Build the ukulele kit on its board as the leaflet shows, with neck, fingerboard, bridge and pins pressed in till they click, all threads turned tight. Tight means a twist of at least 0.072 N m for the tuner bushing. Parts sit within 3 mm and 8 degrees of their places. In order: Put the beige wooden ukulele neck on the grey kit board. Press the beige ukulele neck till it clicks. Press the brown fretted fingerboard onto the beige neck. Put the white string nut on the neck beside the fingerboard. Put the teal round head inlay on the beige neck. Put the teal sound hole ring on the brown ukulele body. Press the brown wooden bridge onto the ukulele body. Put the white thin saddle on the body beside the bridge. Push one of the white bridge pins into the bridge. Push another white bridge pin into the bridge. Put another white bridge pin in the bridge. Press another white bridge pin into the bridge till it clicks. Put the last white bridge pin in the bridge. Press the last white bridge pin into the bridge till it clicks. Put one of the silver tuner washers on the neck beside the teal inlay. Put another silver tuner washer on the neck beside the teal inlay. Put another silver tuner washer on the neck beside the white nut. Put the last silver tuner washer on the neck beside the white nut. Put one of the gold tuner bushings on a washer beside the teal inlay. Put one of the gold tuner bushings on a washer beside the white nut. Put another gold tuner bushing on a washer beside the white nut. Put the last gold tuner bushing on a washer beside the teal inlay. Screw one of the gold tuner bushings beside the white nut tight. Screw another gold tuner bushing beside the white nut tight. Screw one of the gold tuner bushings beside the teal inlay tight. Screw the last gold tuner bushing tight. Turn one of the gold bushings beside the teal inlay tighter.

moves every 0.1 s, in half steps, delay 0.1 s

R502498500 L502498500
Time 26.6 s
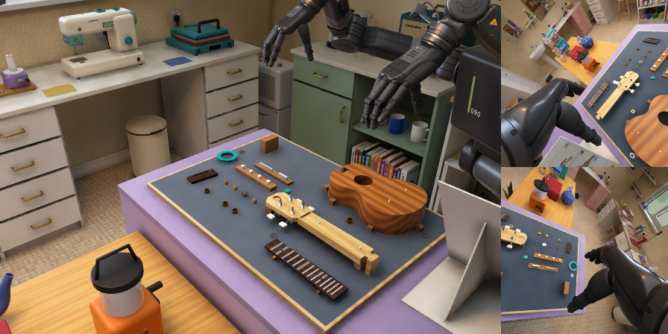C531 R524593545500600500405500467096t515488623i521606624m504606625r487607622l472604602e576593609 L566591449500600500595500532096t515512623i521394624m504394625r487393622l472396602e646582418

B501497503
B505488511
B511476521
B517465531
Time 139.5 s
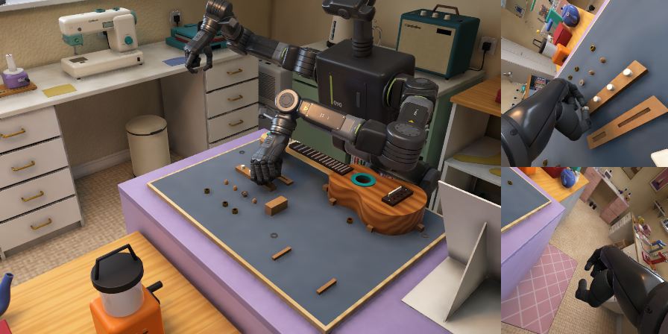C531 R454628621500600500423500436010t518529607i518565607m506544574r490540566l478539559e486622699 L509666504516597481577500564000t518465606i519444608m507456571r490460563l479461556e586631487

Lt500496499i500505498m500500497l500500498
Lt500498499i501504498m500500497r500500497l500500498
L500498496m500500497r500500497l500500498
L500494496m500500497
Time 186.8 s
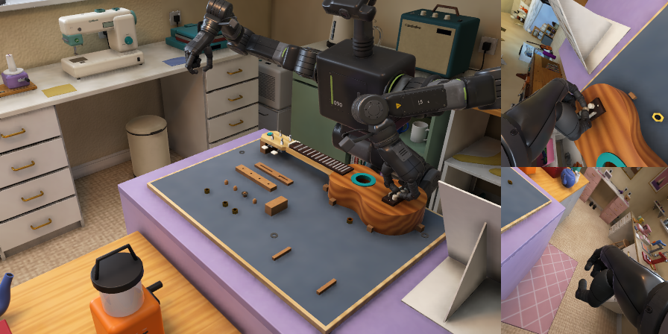C531 R454628621500600500423500436010t518529607i518565607m506544574r490540566l478539559e487623700 L585652468515597518436496577001t517465606i519444609m507454562r490457556l478458550e636595489

Lt500502500i500498500
Lt500503500i500497500
Lt500503500i500497500
Lt500503500
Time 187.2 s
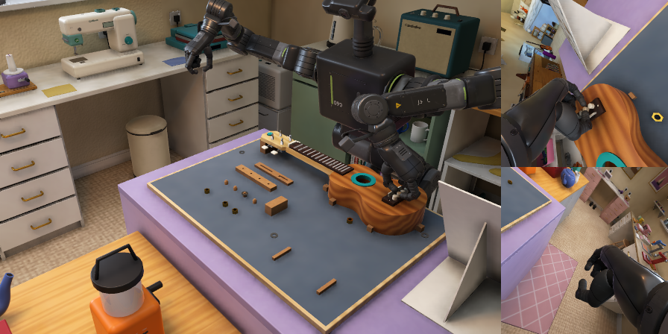C531 R454628621500600500423500436010t518529607i518565607m506544574r490540566l478539559e487623700 L585652468515597518436496577005t517468606i519441609m507454562r490457556l478458550e636595489

Lt500503500
Lt500503501
Lt500503501
L498500498t500503501
L498496498
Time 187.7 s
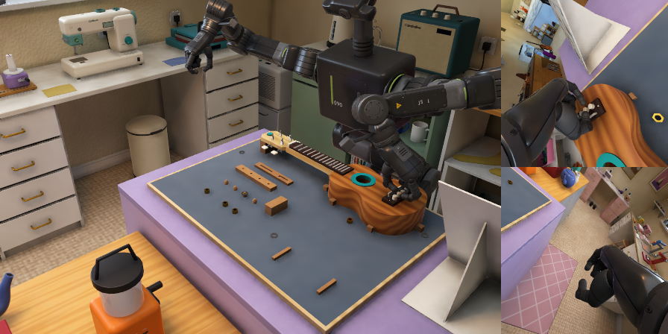C531 R454628621500600500423500436010t518529607i518565607m506544574r490540566l478539559e487623700 L585652468515597518436495577008t517470606i519440609m507454562r490457556l478458550e636595489

L498494498i500499500m500500501
L498496496t500498500i499498499m500501505r500502504l500502504
Lt500496499m500501506l500501503
Lt500496500m500500506r500502507l501502506
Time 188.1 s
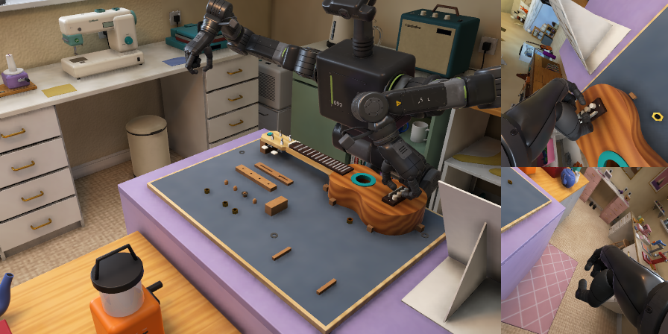C531 R454628621500600500423500436010t518529607i518565607m506544574r490540566l478539559e487623700 L584651469515597518436495577008t517469606i518439608m507455566r490459559l478459553e636595489

Lt501498500m499500506l500501502
Lt501496501i501505500m499501506r500501506l501501505
hold
Lt500496500i500505500
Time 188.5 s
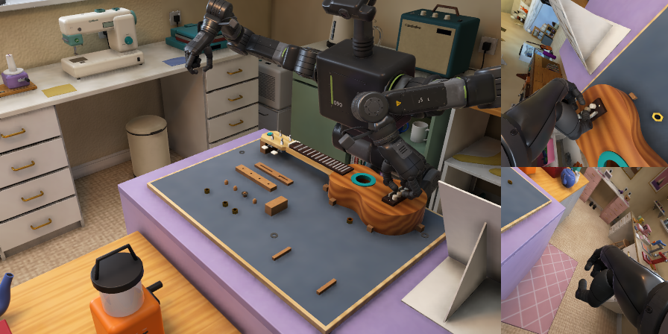C531 R454629621500600500423500436010t518529607i518565607m506544574r490540566l478539559e487623700 L584651468515597518436495577001t518465607i519442608m506456573r490460566l479461558e636595489

Li500505500
Li500505500
Lt500498500i501505500
Lt500498500i500500499
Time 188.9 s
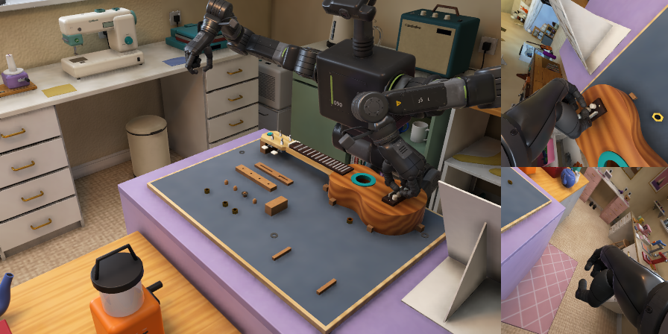C531 R454628621500600500423500436010t518529607i518565607m506544574r490540566l478539559e487623700 L585650468515597518436496577000t518463607i519447609m506456574r490460566l479461559e636595489

Lt500496500
Lt500496500
Lt500500499i500501500
Lt501497497i501505498m500500499r500500499
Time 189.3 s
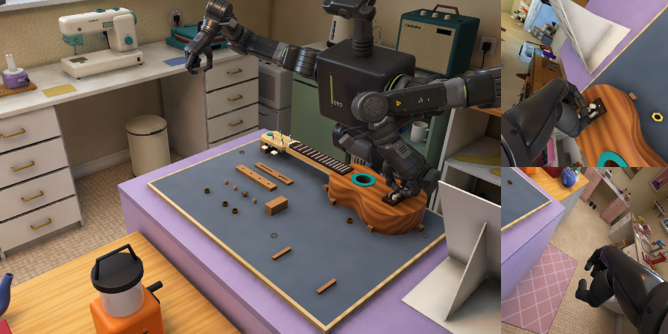C531 R454629621500600500423500436010t518529607i518565607m506544574r490540566l478539559e487623700 L584651468515597518436495577000t518459607i519446608m506456574r490460566l479461559e636595489

Lt501492494i502510495m500500497r500500497l500500498
Lt502487492i503513492
Lt501491495i501509495m500500497r500500497l501500497
Lt501495498i501504498m500500497r500500497
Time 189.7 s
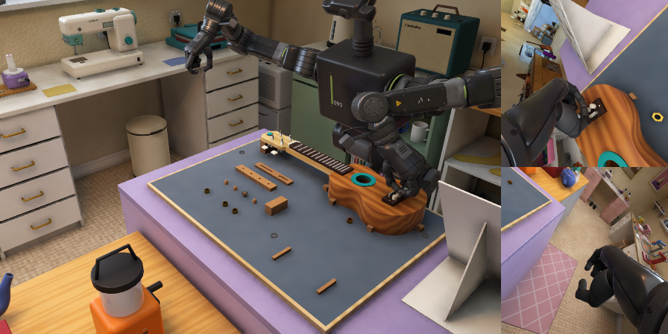C531 R454629621500600500423500436010t518529607i518565607m506544574r490540566l478539559e487623700 L584651468515597518436495577000t518459605i519449606m506456571r490460564l479461557e636595489

L500504496t500499499i499500500m500500497r500500497l501500498
L500506496i499500500m500500497r500500497l500500498
L500510496t500500499i499500500m500500497r499499498
L498512496m500500499l499499499
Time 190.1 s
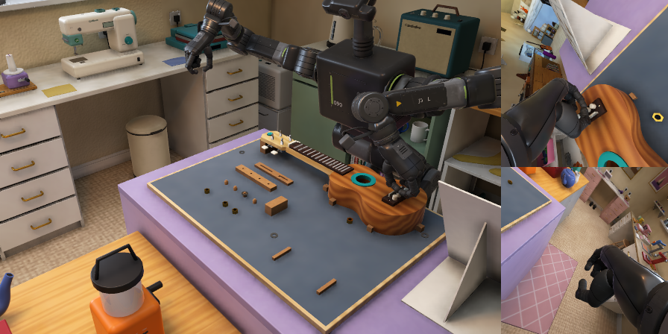C531 R454628621500600500423500436010t518529607i518565607m506544574r490540566l478539559e487623700 L585651468515597518436496577000t518460605i520448607m506456567r490460560l479460554e636595489

L498516498r499498500
L500518498t501493497i501505498m500500501l500500501
L500518498t502488494i502510495r500499500l501500500
L500520498t502486492i502512493m500499498r500499498l501499498
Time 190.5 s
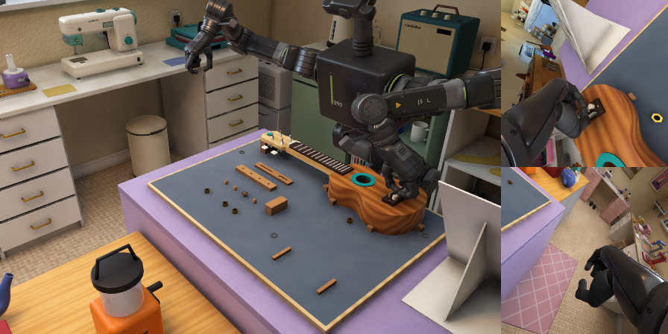C531 R454629621500600500423500436010t518529607i518565607m506544574r490540566l478539559e487622700 L585652468515597518436496577000t518459604i520448606m506456567r490459560l478460554e636595489

L498504496500500500500
L500504498502500500500t502486493i502513494m500500497r500499497
Li502513493m500500498l500500498
L500506498r500499498
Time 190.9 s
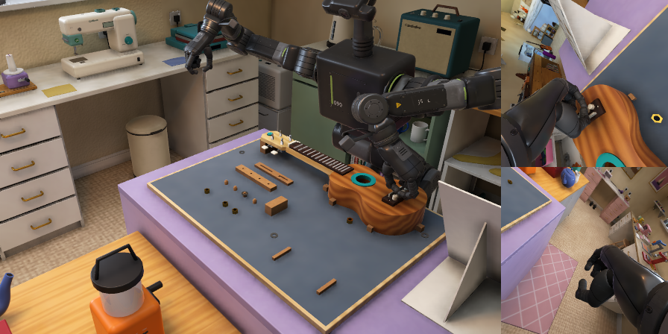C531 R454629621500600500423500436010t518529607i518565607m506544574r490540566l478539559e486623700 L584652468515597518436495577000t517459605i520449606m506456564r490458557l479459552e636595489

hold
hold
L498504498502502498500
L492494502502506498500t503486491
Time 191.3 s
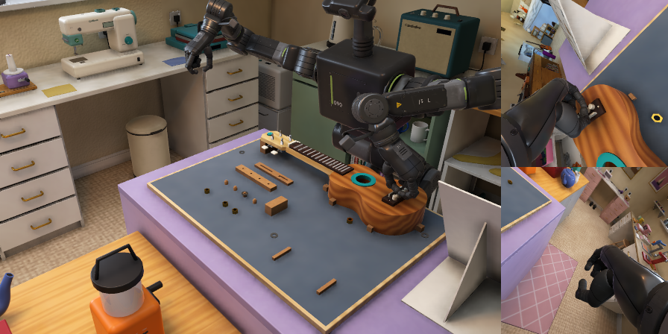C531 R454629621500600500423500436010t518529607i518565607m506544574r490540566l478539559e487623700 L584651468515597518436495577000t517459605i520449607m506455563r490457556l478459551e636595489

L478482505500516500500
L445482515498538502500t502492494i501507495m500500502r500501502l500500501
L411494525496562504500t501502500i499496499m500502504r500501504l501501503
L388508532496580506500t500511502i498488501m500501508r500503507l501502507e470480506
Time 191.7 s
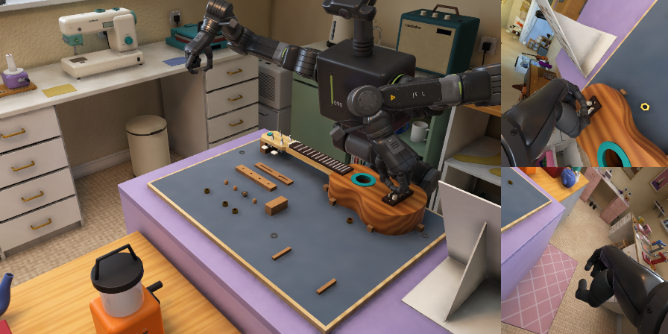C531 R455628621500600500423500436010t518529607i518565607m506544574r490540566l478539559e487623700 L575649471518598513455496589000t518459605i521449606m506456565r490458558l478459552e631593489

L378514534497588510500t500512503i498487502m500500509r500502507l500501505e472484505
L374518537499592510500i498491501r500501505l500501503e476496499
R500502496 L376520537499592512500t500504499m500500503r500500502l500500502e479520489
L376520535501592512500m500500501r500500502
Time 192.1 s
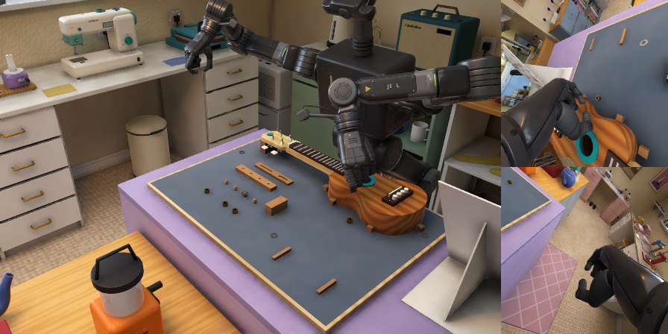C531 R454629622500600500423500436010t518529607i518565607m506544574r490540566l478539559e487622700 L551651478517599501514497599009t518470608i518436608m506456574r490460565l478461557e623592489

L376520533503592512500t500500499l500500502
L376516533505592512500
L376516533505592512500e476522491
L376518533507594510500e468520494
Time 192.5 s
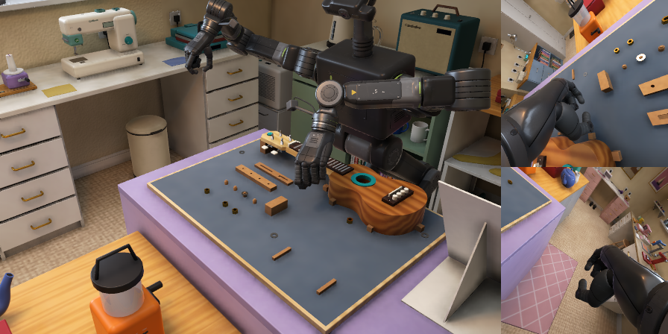C531 R454629621500600500423500436010t518529607i518565607m506544574r490540566l478539559e487623700 L530654484510599496563497578009t518470607i518436607m506456574r490460566l478461559e617596487

L376520533507592510500e458526494
L379520528509590510500e450534495
L385520526508584508500
L401518521508572506500
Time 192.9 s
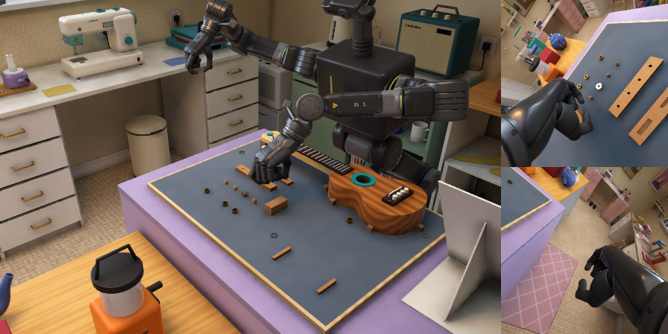C531 R454628621500600500423500436010t518529607i518565607m506544574r490540566l478539559e487622700 L504657492502600497598498521009t518470607i518436607m506456574r490460566l478461559e602604486

L421522516508558504500
L448524509506538504500
L470526502502520504500
L488520497500506502500
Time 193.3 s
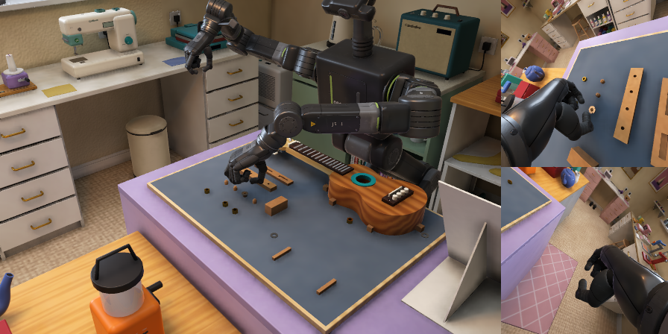C531 R454629621500600500423500436010t518529607i518565607m506544574r490540566l478539559e487622700 L493662495500600500600500492009t518470607i518436607m506456574r490460566l478461559e592613487

hold
hold
hold
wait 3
L498502494
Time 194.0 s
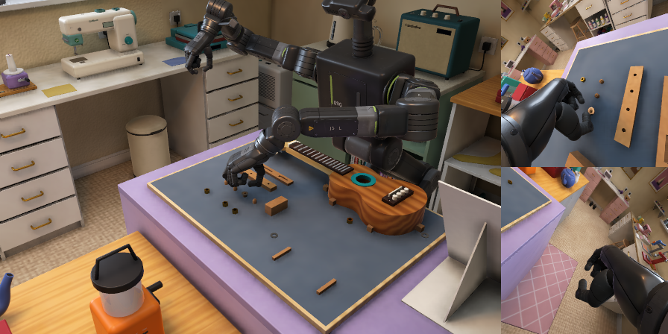C531 R454629621500600500423500436010t518529607i518565607m506544574r490540566l478539559e487622700 L492663494500600500600500491009t518470607i518436607m506456574r490460566l478461559e592613487

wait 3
L498512496
L500522496
L500530496
L500530494502500500500
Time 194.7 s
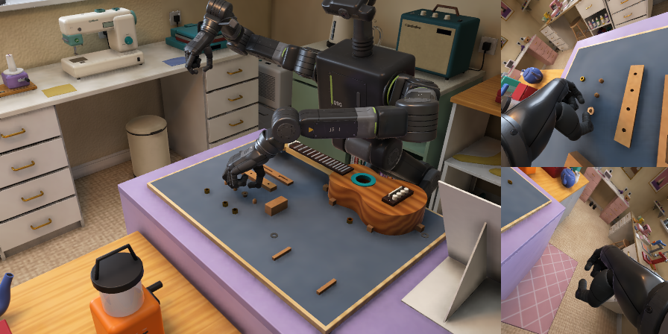C531 R454629621500600500423500436010t518529607i518565607m506544574r490540566l478539559e487622700 L492664494500600500600500491009t518470607i518436607m506456574r490460566l478461559e592614487

L498526496
L498520496
hold
hold
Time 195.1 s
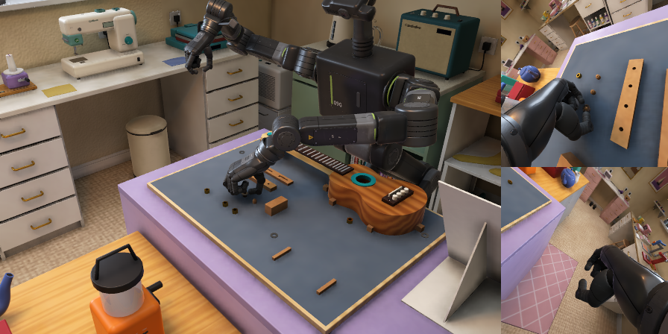C531 R454629621500600500423500436010t518529607i518565607m506544574r490540566l478539559e487622700 L492669494500600500600500491009t518470607i518436607m506456574r490460566l478461559e592617486

hold
Lt500497500i500502501
Lt500495500i501505501
Li501505500
Lt500498500i501506500
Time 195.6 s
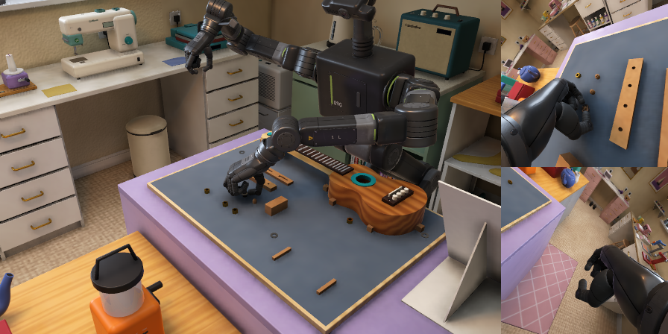C531 R454629621500600500423500436010t518529607i518565607m506544574r490540566l478539559e487622700 L492669494500600500600500491005t518468607i518438609m506456574r490460566l478461559e592617486

Lt500501499i500502499
Lt500498497i500504497m500500498r500500498l501500499
Lm500500497r500500497l501500497
Lt501495498i501504498m500500497
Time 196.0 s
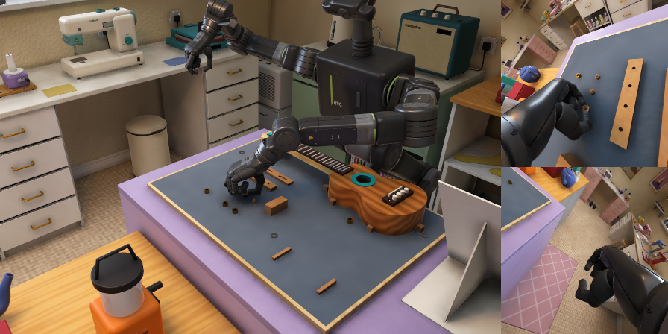C531 R454629621500600500423500436010t518529607i518565607m506544574r490540566l478539559e487622700 L492669494500600500600500491005t518468606i518440608m506456573r490460565l479461559e592617486

Lm500500497r500500497
L498500496t500497499m500500497l500499498
L498496496m500500497r500499498
L498488496e512478499
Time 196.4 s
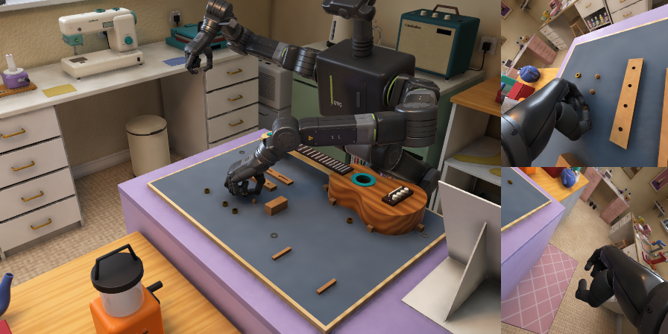C531 R454629621500600500423500436010t518529607i518565607m506544574r490540566l478539559e487622700 L492669494500600500600500491004t518467606i519440608m506456569r490460562l479460556e592616486

L498482496500502500500e510472501
L500476502500506500500e514476499
L505472510500512500500
L511474527500526500500
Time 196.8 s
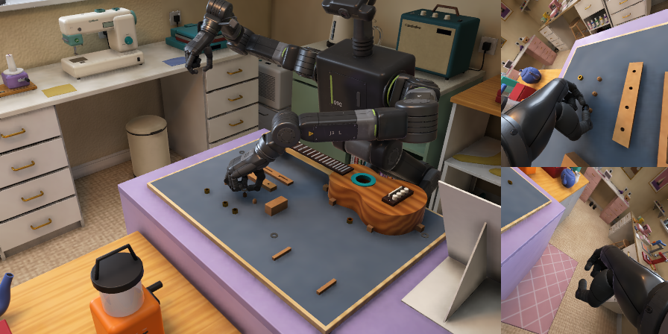C531 R454629621500600500423500436010t518529607i518565607m506544574r490540566l478539559e487623700 L492664495500600500599500489004t518467606i519440608m506456568r490459561l479460555e592614487

L516472547500540500500
L526476569500554498500
L530476583500566498500
L537474592500576500500e502498500
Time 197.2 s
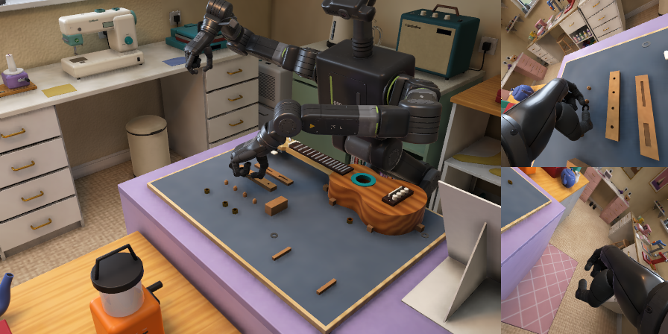C531 R454629621500600500423500436010t518529607i518565607m506544574r490540566l478539559e487623700 L496659506500600500592500462004t518467606i519440608m506456568r490459561l479460555e592615486

L539474602502582500500e492496504
L540472604502584500500e480494509
L540474606502586498500e471498514
L539474602500584498500e459494520
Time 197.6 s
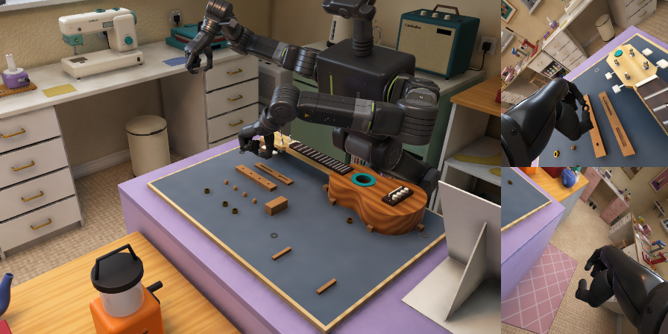C531 R454629621500600500423500436010t518529607i518565607m506544574r490540566l478539559e487622700 L503654523500600500565500424004t518467606i519440608m506456568r490459561l479460555e590615487

L537476598500578498500e455492524
L532482584502566498500e459490524
L526492567502554498500
L516502541502536500500
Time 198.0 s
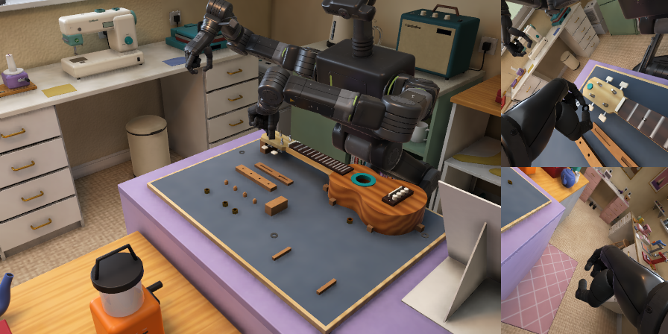C531 R454629622500600500423500436010t518529607i518565607m506544574r490540566l478539559e487622700 L511649544500600500514500401004t518467606i519440608m506456568r490459561l479460555e579615493

L509512522502520500500
L502512508502508500500
L500508500
hold
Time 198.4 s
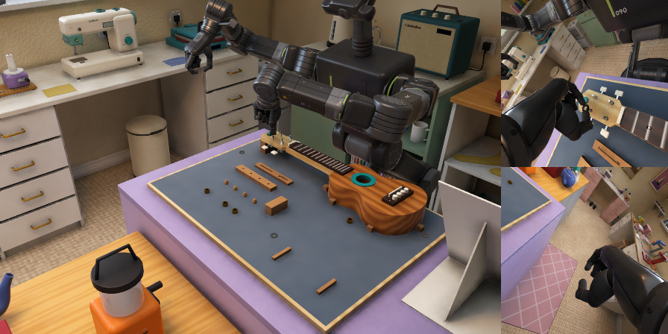C531 R454629621500600500423500436010t518529607i518565607m506544574r490540566l478539559e486622700 L513650549500600500500500400004t518467606i519440608m506456568r490459561l479460555e577616494

hold
hold
L498504498
L496506498500500498500
L494508498
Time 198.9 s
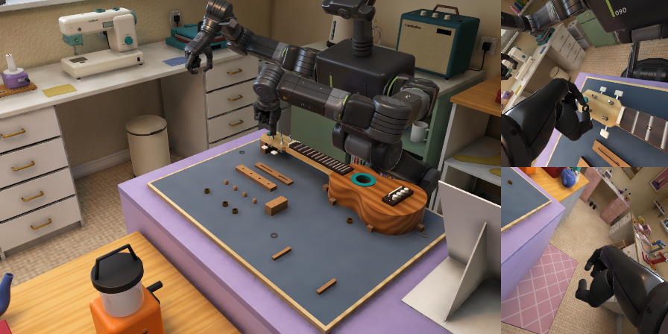C531 R454629621500600500423500436010t518529607i518565607m506544574r490540566l478539559e487622700 L513650549500600500500500400004t518467606i519440608m506456568r490459561l479460555e577617494

L494508498
L496508498
L498508498
L498510498500502500500
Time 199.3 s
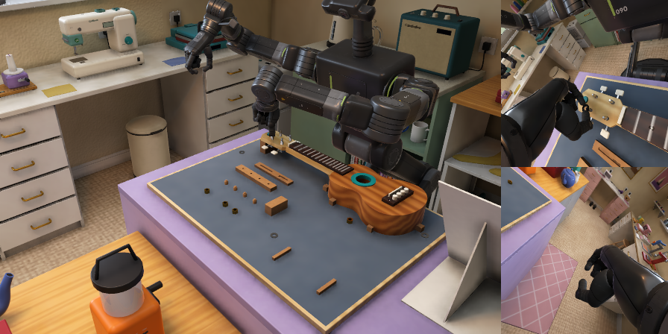C531 R454629621500600500423500436010t518529607i518565607m506544574r490540566l478539559e486622700 L512651550501600500500500400004t518467606i519440608m506456568r490459561l479460555e576617494

L498512496
L498514496
L498514496
L498514498
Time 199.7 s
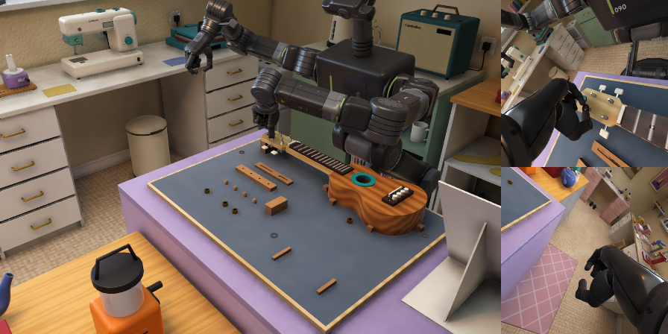C531 R454629621500600500423500436010t518529607i518565607m506544574r490540566l478539559e486622700 L512653550501600500499500400004t518467606i519440608m506456568r490459561l479460555e576618494

L498514496t501496498i500504499r500499499
L500516496
L500514496
L498512498
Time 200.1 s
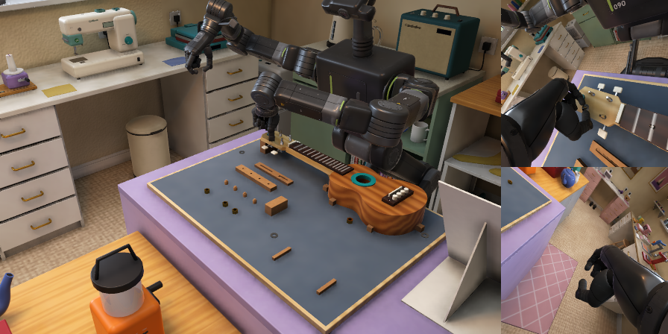C531 R454629621500600500423500436010t518529607i518565607m506544574r490540566l478539559e486622700 L512656550501600500499500400004t518467606i518440609m506456568r490459560l479460555e576620494

hold
hold
hold
hold
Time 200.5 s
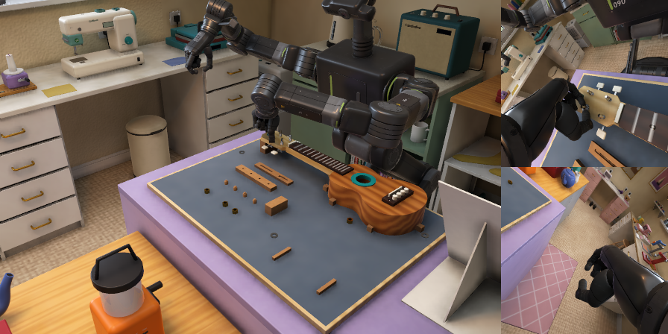C531 R454629621500600500423500436010t518529607i518565607m506544574r490540566l478539559e487622700 L512656550500600500499500400004t518467606i518440609m506456568r490458560l479460555e576620494

hold
hold
hold
Lt500498499i501502499
Lt500499500i500501500
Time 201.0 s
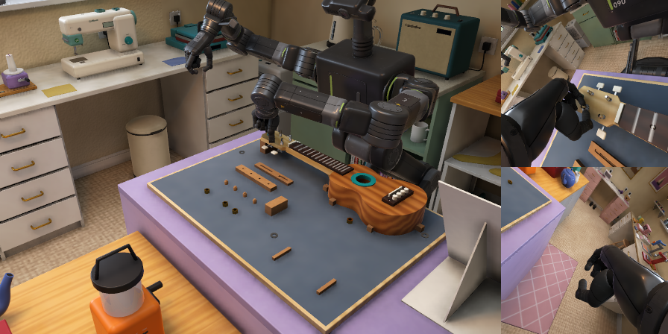C531 R454629621500600500423500436010t518529607i518565607m506544574r490540566l478539559e487622700 L512656550501600500499500400004t518467606i518440609m506456568r490458560l479460555e576620494

L500502496t500501500i500499500
Lt500502500i499498500
Lt500503501i499497500
Lt500503500i500497500
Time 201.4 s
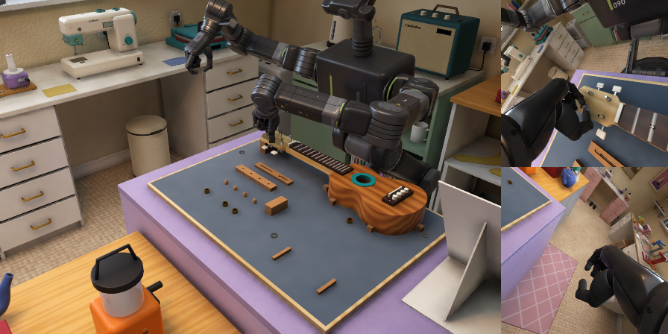C531 R454629621500600500423500436010t518529607i518565607m506544574r490540566l478539559e486622700 L512656550501600500499500400006t518469606i518439609m506456568r490458560l479460555e576620494

Lt500501500i500497500
Li500497500
hold
hold
L494496498500496500500
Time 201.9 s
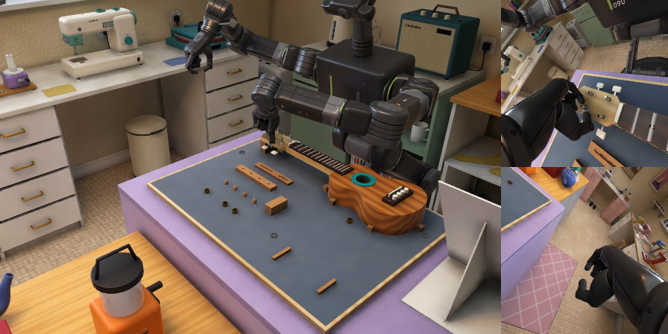C531 R454629621500600500423500436010t518529607i518565607m506544574r490540566l478539559e487622700 L512656550501600500499500400009t518470606i518435608m506456568r490458560l479460555e576620494

L488482499500490500500e502478502
L468482504500474500500m500500501r500500501l500500501e502470504
L442494511500452500500m500500504r500501503l500501502e496470508
L423514516500434500500t499500500i500501500m500500505r500502503l500501503e493476510
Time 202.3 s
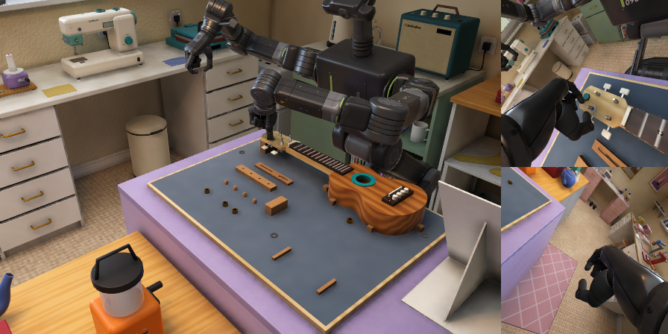C531 R454629621500600500423500436010t518529607i518565607m506544574r490540566l478539559e486623700 L507653551501600500516500401010t518470606i518435608m506456569r490459562l479460556e575617495

L413526517500424502500m500500504r500501503e491474513
L421536514500430502500i500501499m500500503l500500502e489474515
L437544511500444502500r500500502
L458546506500464502500
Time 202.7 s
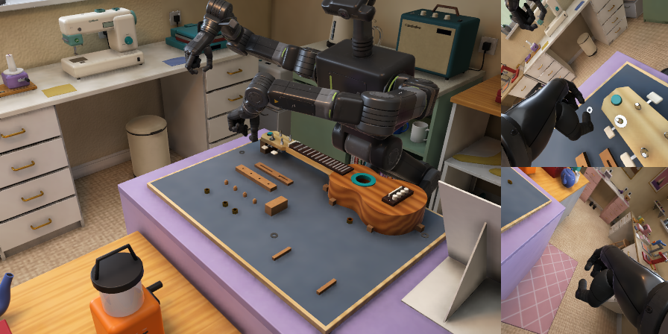C531 R454628621500600500423500436010t518529607i518565607m506544574r490540566l478539559e487622700 L492659554501600500558499418009t518470606i518436608m506457574r490460565l478461559e571614498

L478544501500482502500l501500501
L492532498
hold
hold
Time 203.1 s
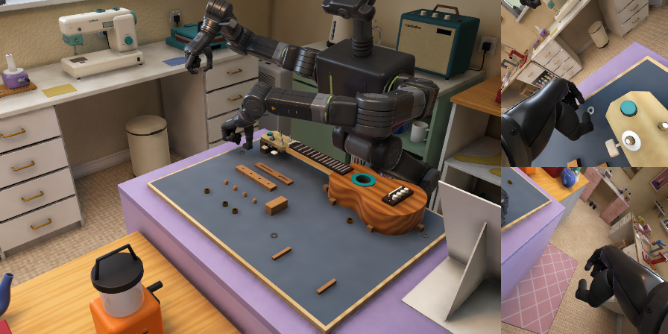C531 R454629621500600500423500436010t518529607i518565607m506544574r490540566l478539559e486622700 L489665555501600500564499423009t518470606i518436608m506457574r491460566l479461559e570616499

hold
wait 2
L498512496
L498522496
L498530498
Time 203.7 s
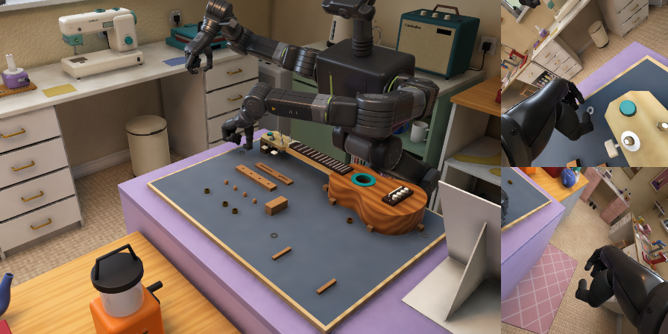C531 R454629621500600500423500436010t518529607i518565607m506544574r490540566l478539559e487622700 L489666555500600500564500423009t518470606i518436608m506457574r491460566l479461559e570617499

L498528498
L498524498
L498518496502498502500
L498512496
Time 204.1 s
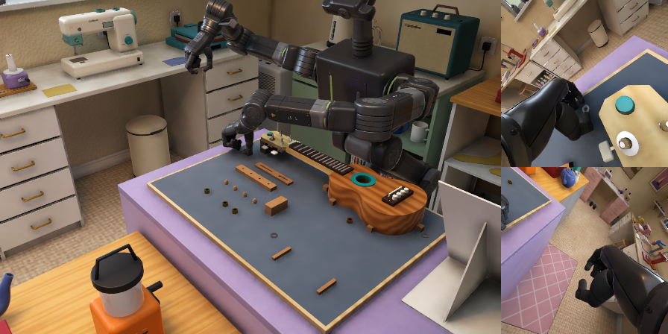C531 R454629621500600500423500436010t518529607i518565607m506544574r490540566l478539559e487622700 L489671555500600500564500423009t518470606i518436607m506457574r491460566l479461559e570619498

L500510496500500500500
Li500500501
L498510496t500498501i500502501
Lt500495500i500504501
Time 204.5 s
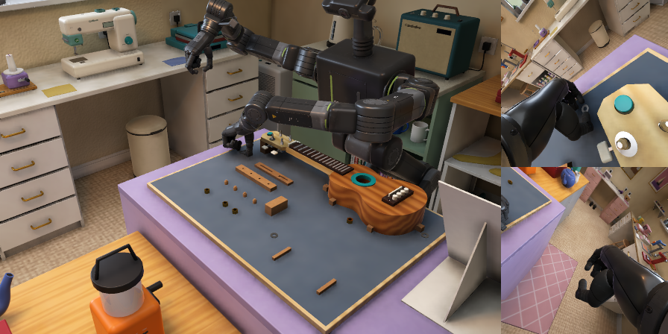C531 R454629621500600500423500436010t518529607i518565607m506544574r490540566l478539559e487622700 L489671555499600500564500423009t517470606i518436607m506457574r491460566l479461559e570619498

Lt500495500
Li500505500
hold
Lt500502500i500501500
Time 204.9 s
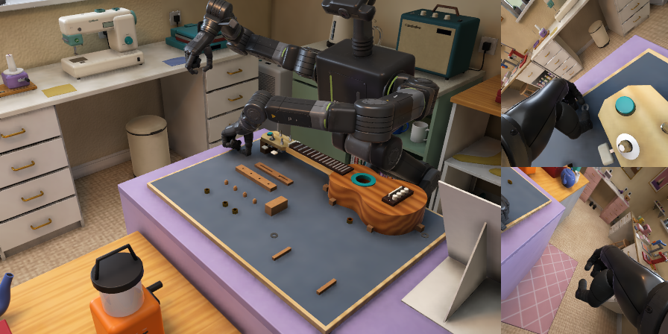C531 R454629622500600500423500436010t518529607i518565607m506544574r490540566l478539559e486622700 L489671555499600500564501423004t517466606i518438608m506457574r491460566l479461559e570620498

Lt501499498i501503498m500500498r499499499l500500499
Lt501496497i501506497m500500497r500500497l500500497
Lt501494498i501507498m500500497
Lm500500497r500500497
L502508494m500500497r500500497l501500498
